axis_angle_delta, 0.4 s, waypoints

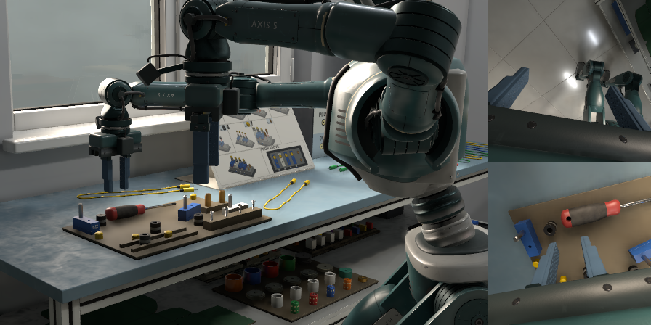R 619 -148 97, 1 0 -100, -63 -77 -1, 32. L 346 368 260, 0 0 -100, 0 -100 0, 110. Base. Camera 217 1356 475, 7 -98 -21, -100 -8 1

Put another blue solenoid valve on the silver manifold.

right position: 0.1 0.1 -0.1; rotation: -0.76 0.65 0.00 0.2
left position: 0.1 0.2 -0.1; rotation: -0.75 0.66 0.03 0.2
base: 3.8 4.6 0.0
